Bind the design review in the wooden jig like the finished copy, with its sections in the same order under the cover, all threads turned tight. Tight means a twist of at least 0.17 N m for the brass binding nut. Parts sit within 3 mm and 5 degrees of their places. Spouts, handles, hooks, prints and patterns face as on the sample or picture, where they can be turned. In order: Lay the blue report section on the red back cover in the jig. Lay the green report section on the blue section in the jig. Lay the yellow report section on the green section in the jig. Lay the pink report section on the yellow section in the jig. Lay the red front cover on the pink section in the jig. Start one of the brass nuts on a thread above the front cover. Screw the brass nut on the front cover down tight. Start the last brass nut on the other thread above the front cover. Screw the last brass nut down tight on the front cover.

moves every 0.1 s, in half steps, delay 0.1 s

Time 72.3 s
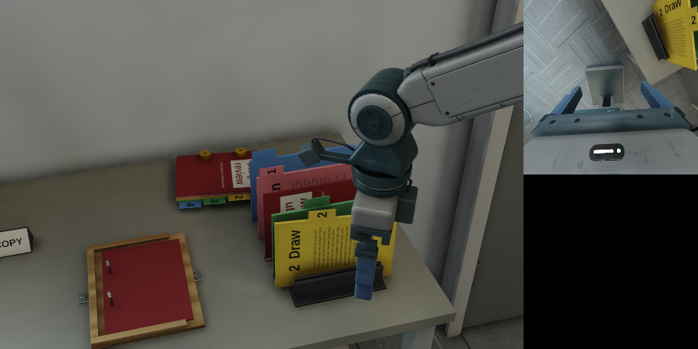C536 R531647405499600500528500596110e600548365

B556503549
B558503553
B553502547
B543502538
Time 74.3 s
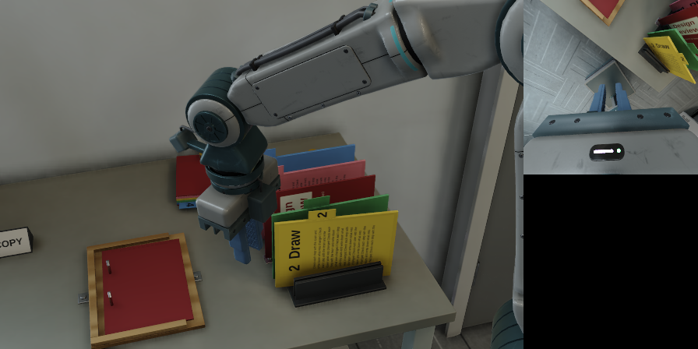C536 R494646414508599509562488577018e560549369

R506508629520590493500
R505512633522588495500
R503516632524588495500
R503518632526588496500
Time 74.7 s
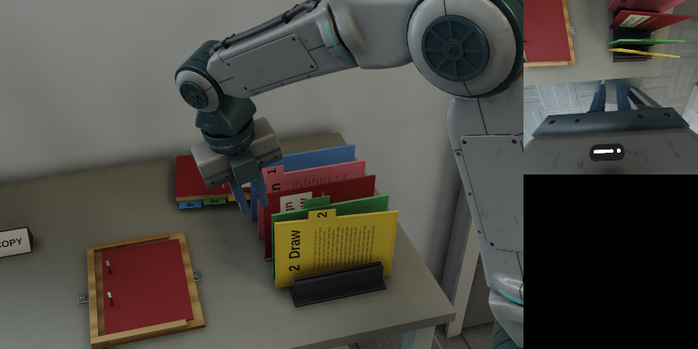C536 R495648441520597513595477523018e546553378

R501522632528586496500
R502526630530586497500
R502530630531586499500
R500534628533584500500
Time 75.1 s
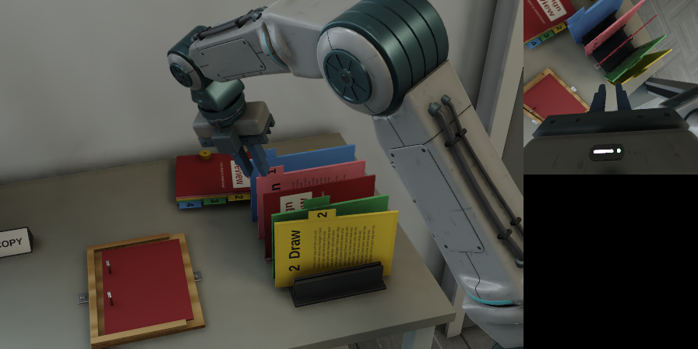C536 R496653468532593515588476459018e528565390

R501534624533584500500
R501532617533580500500
R501528601529570501500
R499522580525556500500
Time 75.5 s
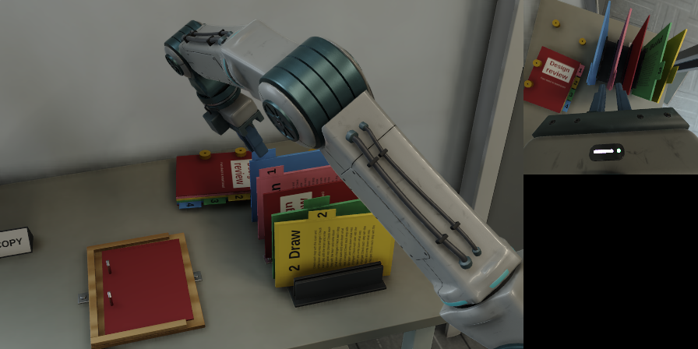C536 R497659493542590513549490413018e514584407

R500516553516540500500
R500510533510526500500
R501504515506512501500
hold
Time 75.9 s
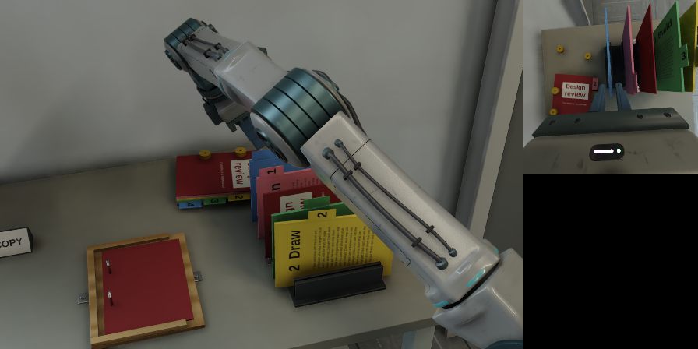C536 R497662503545589511524500403018e511599418

hold
hold
R502506500
R504516499
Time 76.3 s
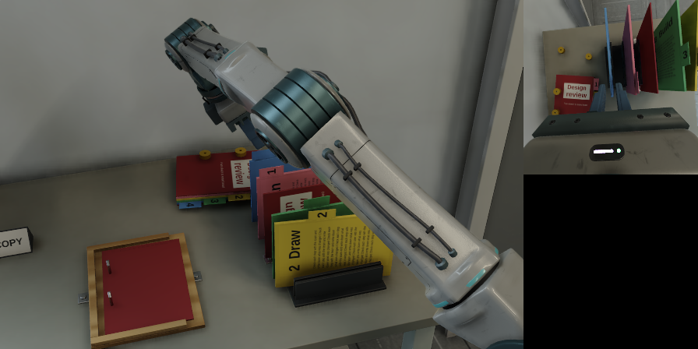C536 R497662503545589512524500403018e511599418

R504532499
R504544499
R502550500
R502548500
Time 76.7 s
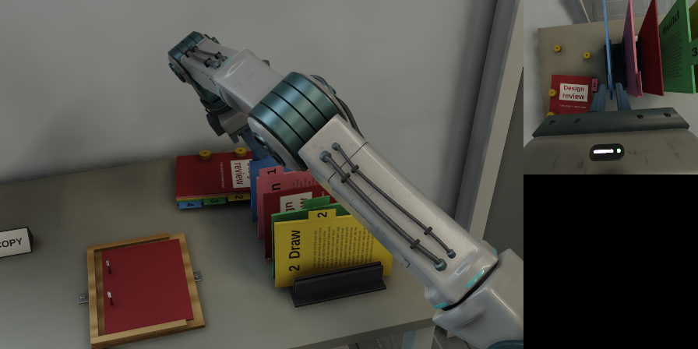C536 R498670503545589511524500403018e510600418

R500536500
R500524498
hold
R500504500
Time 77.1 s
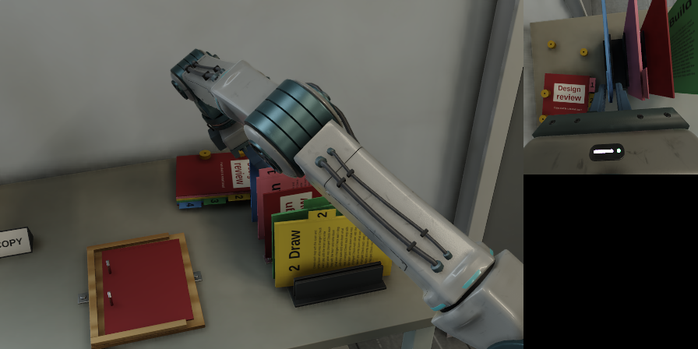C536 R498676503545589512524500403018e509603419

hold
hold
R500498500500500500482
hold
hold
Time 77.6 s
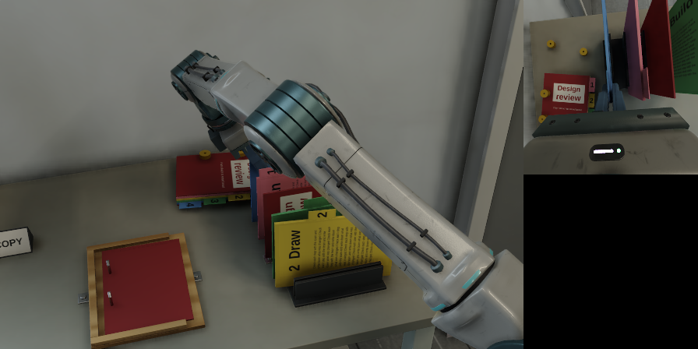C536 R498677503545589511524500403004e509603419

hold
R500496500
R500486500
R500468500
R500442500
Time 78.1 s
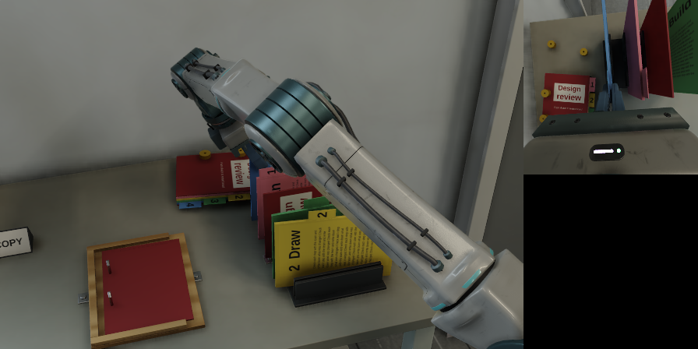C536 R498675503545589511524500403004e509603419

R498422500500500502500
R490410498497500512500
R481410495494498523500
R469414491492498535500
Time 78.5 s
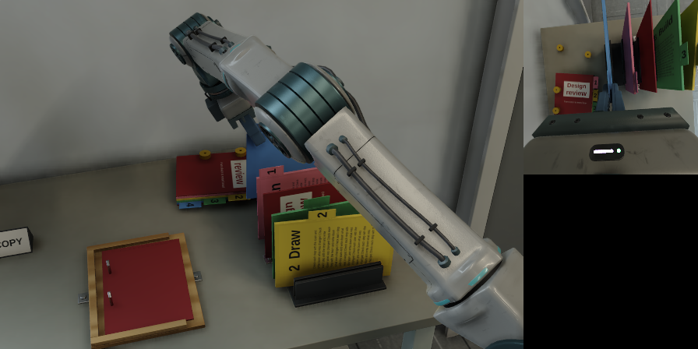C536 R496659503539591510524500403004e512597418

R463422483489496545500
R458436469492488550500
R453448456499478549500
R449464438505466547500
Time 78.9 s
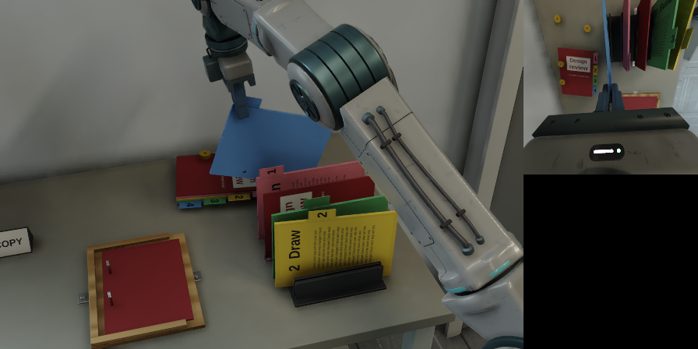C536 R489644498508600506530503405004e522585417

R449478428512460544500
R453496421518458543500
R456512419523458542500
R457532420525462541500
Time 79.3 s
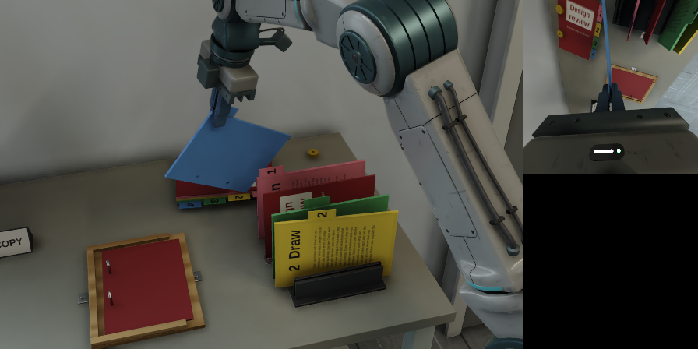C536 R478641484473595513551526418004e534567402

R462544425525466541500
R472548436522472536500
R482546448517478531500
R484544457516482527500
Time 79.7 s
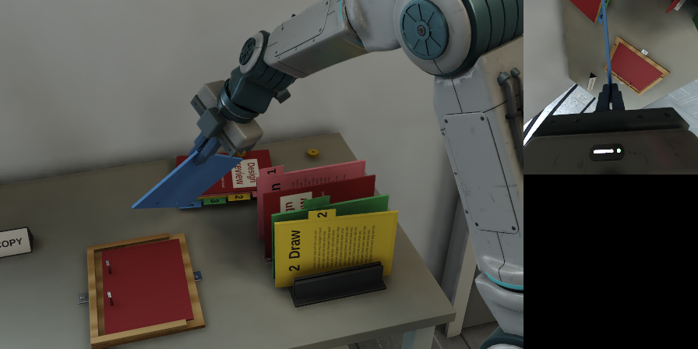C536 R471649469444581520556554438004e546558395

R484542463517486525500e549506545
R489536469514488520500
R492532471512490517500
R490532471512490517500e504512528
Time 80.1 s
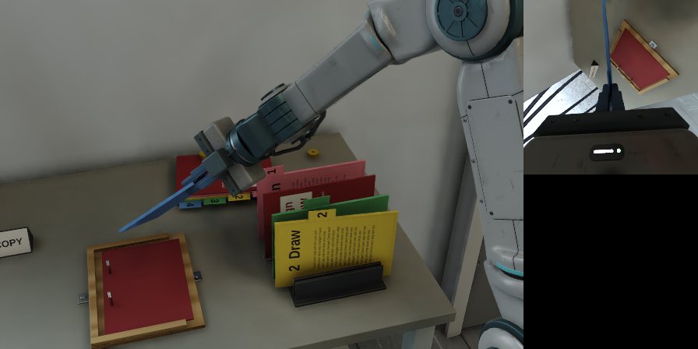C536 R468657462430568522552569449004e556558402

R490534471512490517500
R487540468517488523500
R485554461524486528500
R485564459531488532500
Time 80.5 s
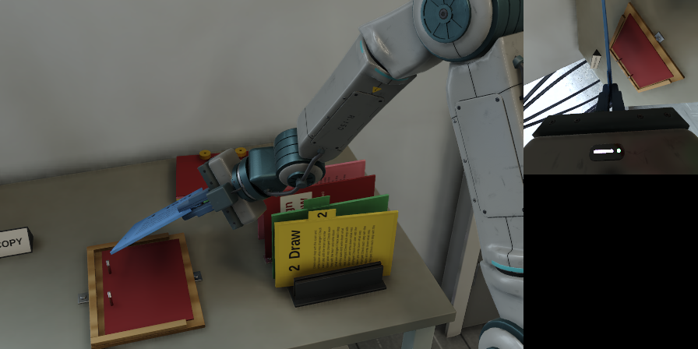C536 R466666455420555522545581461004e554561407

R486576457537488534500
R488582456542488533500
R490576463539490528500e429610580
R494562472532494522500
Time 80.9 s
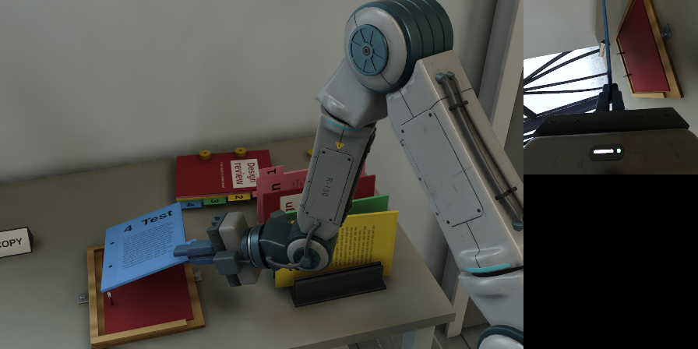C536 R463682446408529526527596488004e538576420

R498542483522496518500
R499530487514498512500
R498514493507500506500
R499504498503500503500
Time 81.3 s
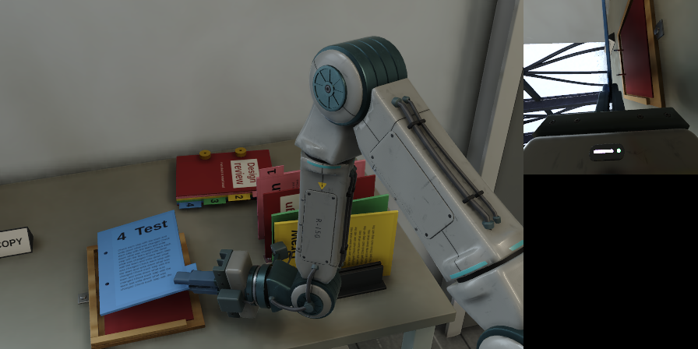C536 R462691443405516527517599502004e529593430

hold
hold
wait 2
R500500500502500500500
R500504502502502499500
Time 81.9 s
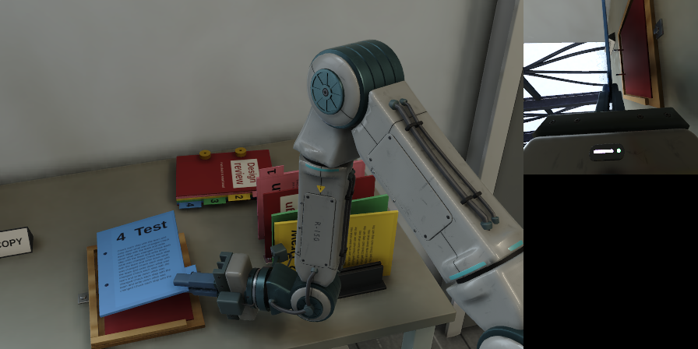C536 R462691442405515527517599503004e528594431

R500508502502502499500
R500510500502500499500
R500508500
R500506500500500498500
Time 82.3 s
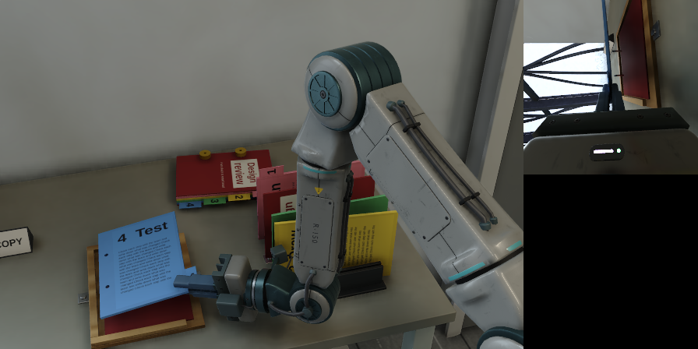C536 R462692443405516528518598504004e528595431

R500506500500500498500
R500504500500500498500
R498504500502500499500
hold
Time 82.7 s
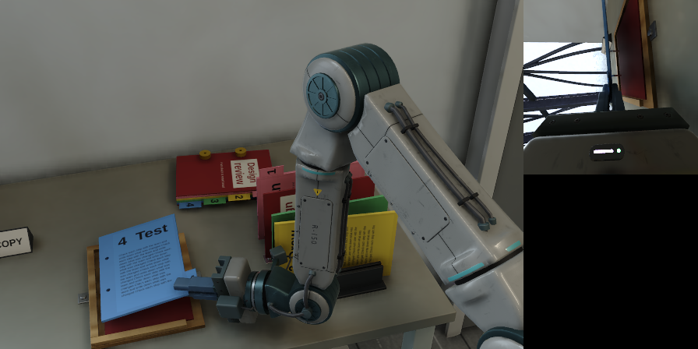C536 R462694443406518528520598504004e527596431

R500500498
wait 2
R500498500
hold
R500496500
hold
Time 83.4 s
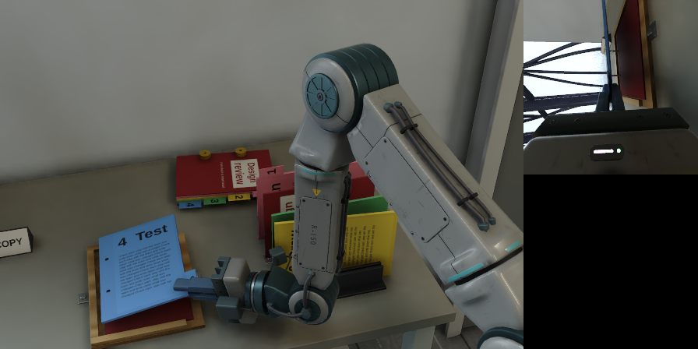C536 R462694443406518528520598505004e527596430

R500498500
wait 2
R498502500500500498500
R498506500501500494500
R496508499502500492500
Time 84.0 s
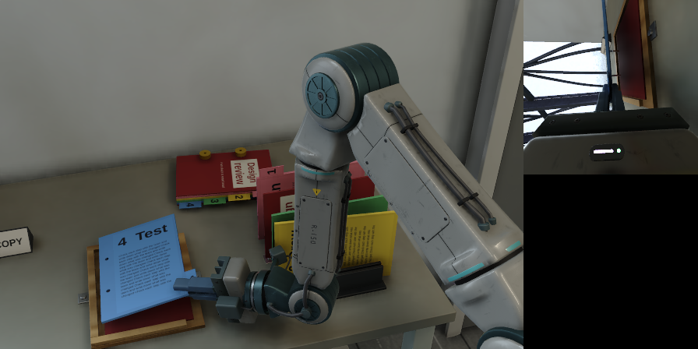C536 R462694443406519528521598505004e527595430

R494508499502498492500
R492506500504498493500
R492504500503496495500
R492504498501496494500
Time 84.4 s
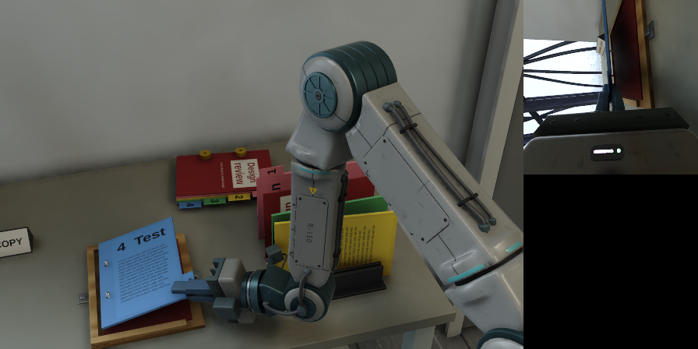C536 R461696443407524528527596506004e526594428

R494504499
R496504499500500498500
R498502500502500499500
hold
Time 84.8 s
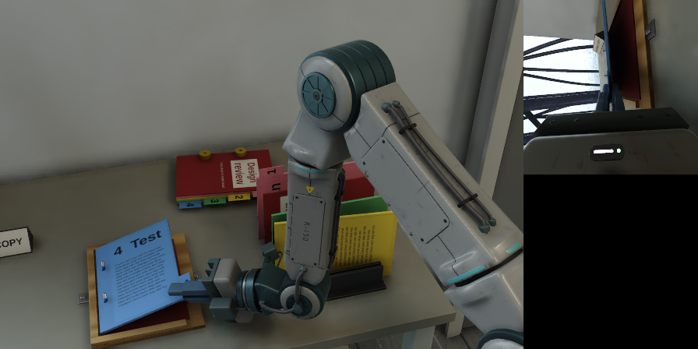C536 R459697442407527526529595507004e525593427

hold
hold
R500502500500500498540
R500502500500500498540
R500500500500500498538
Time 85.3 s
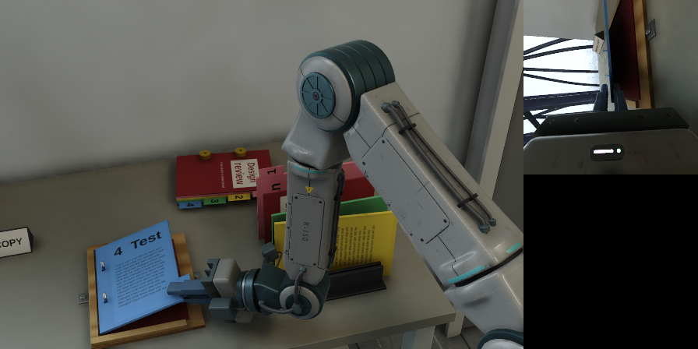C536 R459697442407527526530595507025e525593427

hold
hold
R500500500
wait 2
R515500495
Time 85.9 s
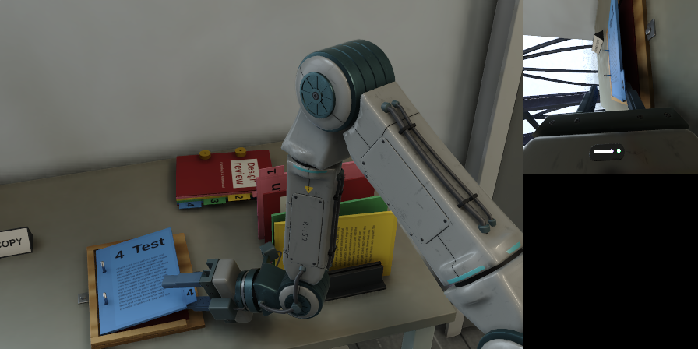C536 R459697442408528526531595507048e525593427

R533500491
R557500485e523498516
R570498482
R565494485493500496500
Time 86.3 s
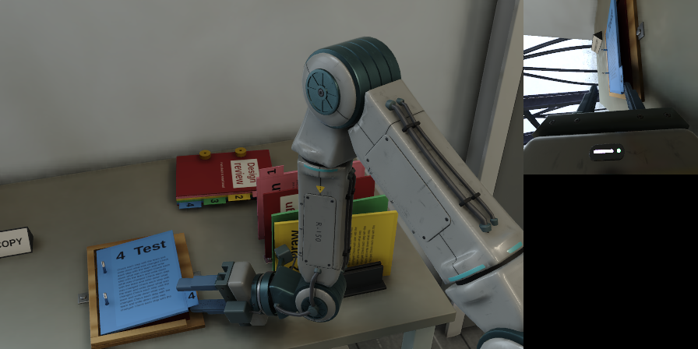C536 R467697440408528526531595507048e527593428

R547486493483500492500
R523472506469504484500
R508460516456508477466
R492450523447512471500
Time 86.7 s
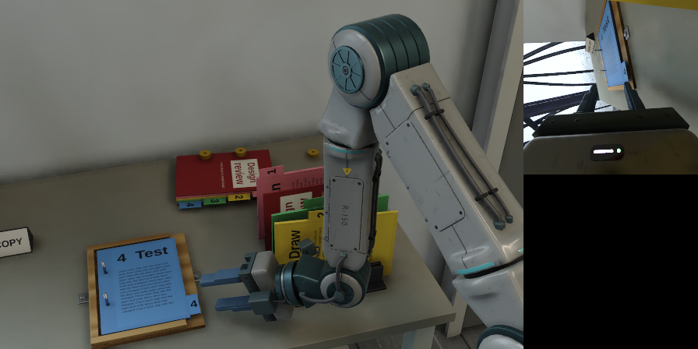C536 R476693440411539523538592492047e534585427

R488446526444514466500
R494452525455516466500e568432446
R507462522467516467500e565456470
R510470517472516471500
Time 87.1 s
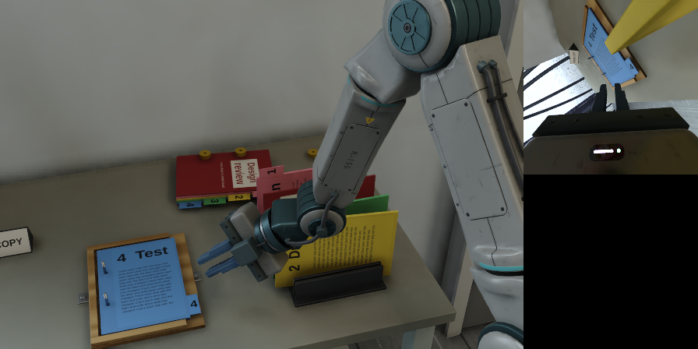C536 R474683444424563513554573458014e547567413

R513472515477514474500
R517476514483514475500
R523480516489514477500
R521480513491512479500
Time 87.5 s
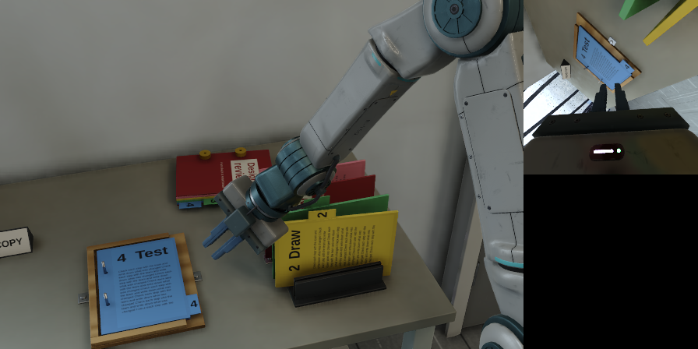C536 R477677448438578510560556443014e557562410

R522480509489512479500
R534476512489516471500
R547470517490522463500
R555468521493526459500
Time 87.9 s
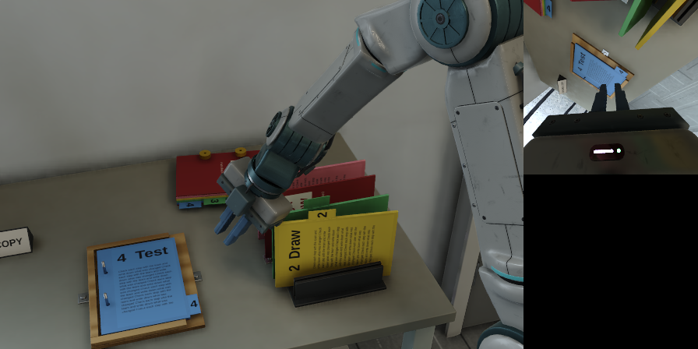C536 R483672451454588510563540433014e551558399

R562468525493530453500
R562470531494534449500
R560476535497536446500
R553482535500538447500
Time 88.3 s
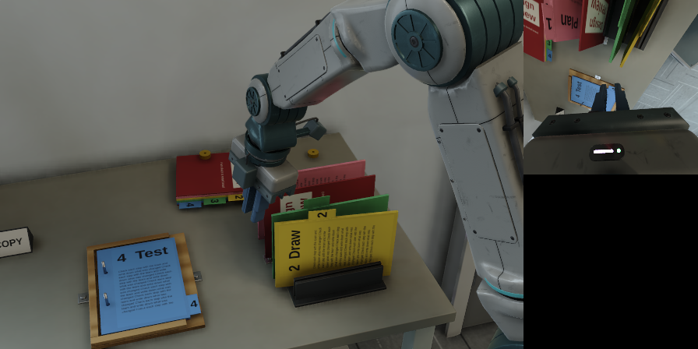C536 R495665456486598512556518419014e543556388

R546488530502538447500
R540492524504538448500
R533496516507534452500
R526498512510528459500
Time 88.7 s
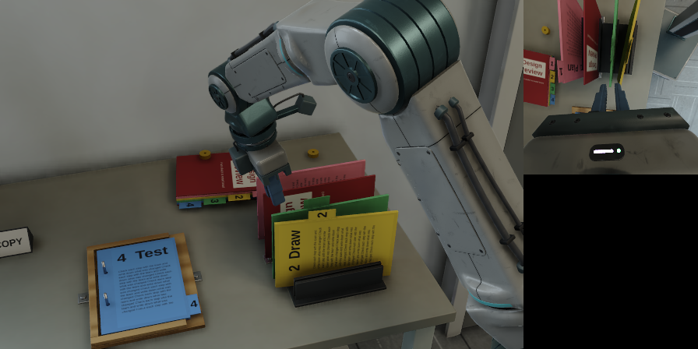C536 R504662462526596512536502407014e530563387

R519498507507520469500
R512498503505512481500
hold
R502500500500502498500
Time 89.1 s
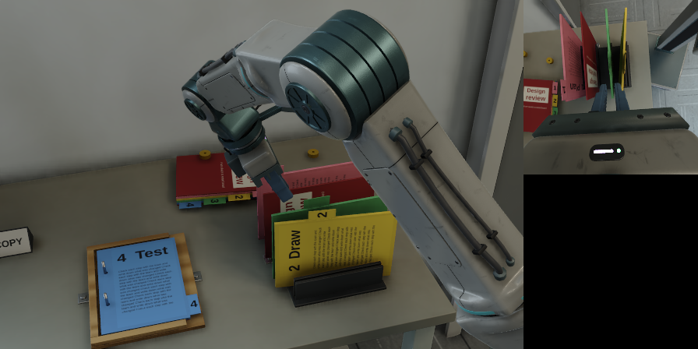C536 R508662463545589512524501403014e519569387

hold
R500502500
hold
hold
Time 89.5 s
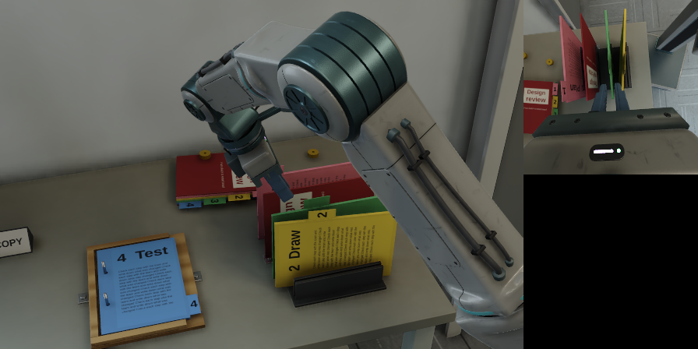C536 R508662463545588512524501403014e519570387

R500502498
hold
hold
hold
R500508500
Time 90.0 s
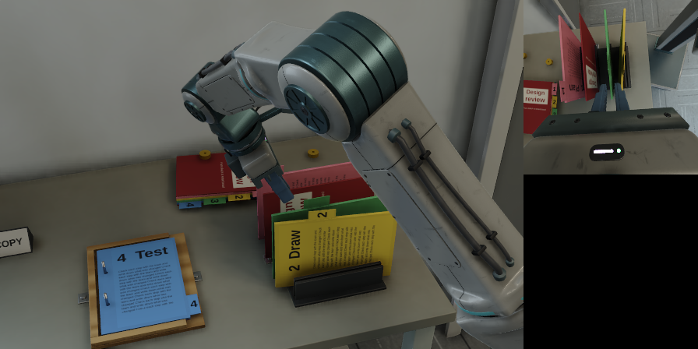C536 R508662463545589512524501403014e519570387

R500516500
R500530500
R498542500
R500548500
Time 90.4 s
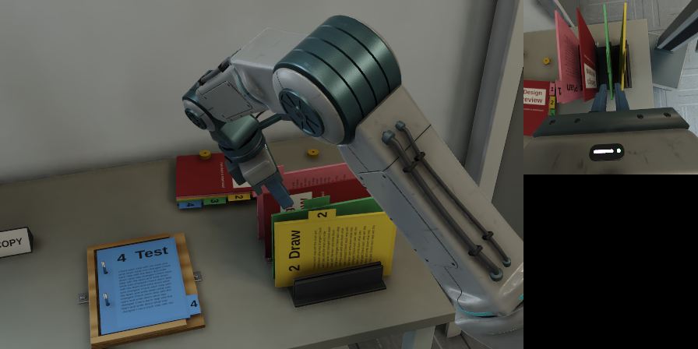C536 R508667463545589512524501403014e518571388

R500548500
R500536500
R500524500
hold
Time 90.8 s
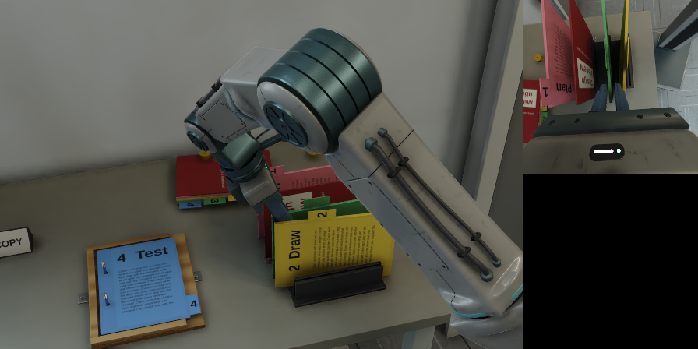C536 R508676463545588512524501403014e514575390

hold
R500500500
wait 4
R500498502
hold
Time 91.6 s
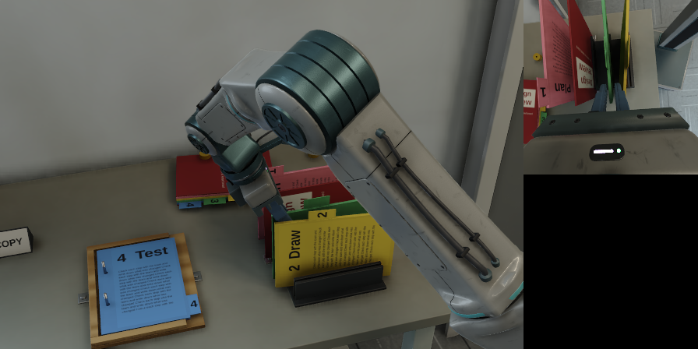C536 R508676463545589512524501403014e513575390

hold
hold
R500500500500500500486
hold
hold
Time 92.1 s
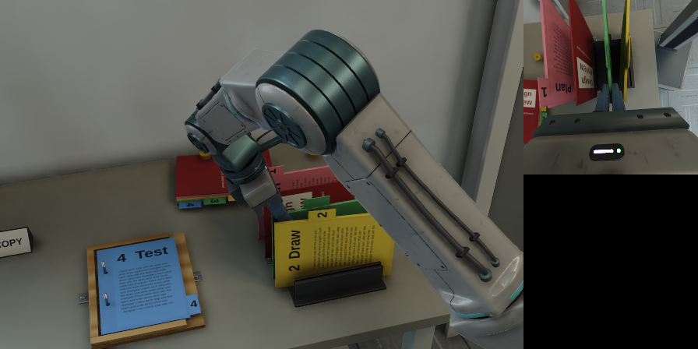C536 R508676463545589512524501403004e513575390

hold
R500492500
R500478500
R498456500
R498432500500500500500
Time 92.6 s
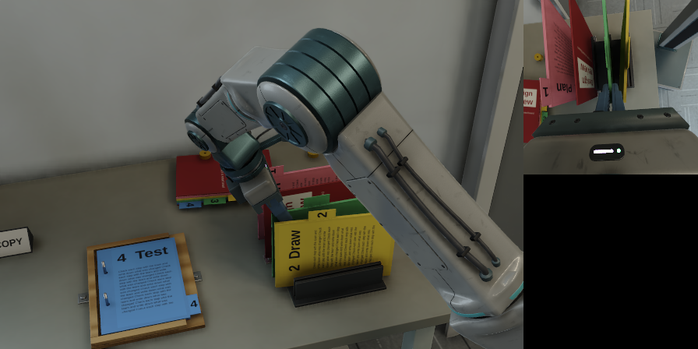C536 R508675463545589511524501403004e514574390

R486418497499500506500
R471412491496500518500
R448414485493500531500
R428414481490500543500
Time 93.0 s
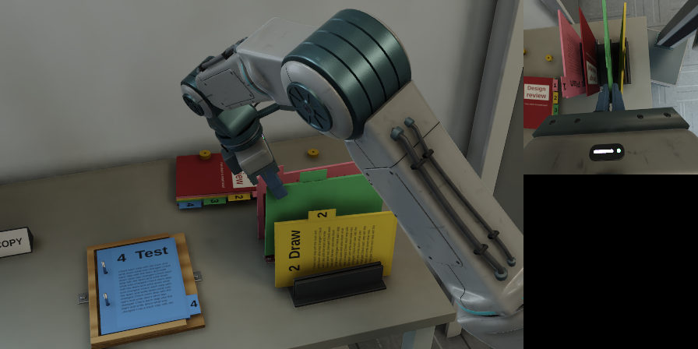C536 R505659463539591510524501403004e521568387

R414420480488496549500
R407428478489492553500
R403440475493486554500
R400452472498478553500
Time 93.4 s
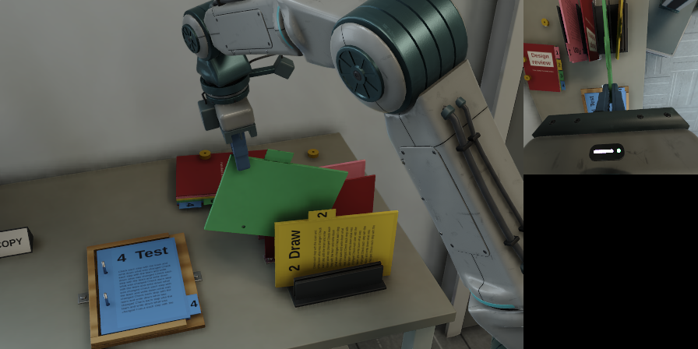C536 R488643458507600504526502403004e532561386

R402470470506468551500
R408490472517462549500
R420510475524458547500
R435530478528458546500
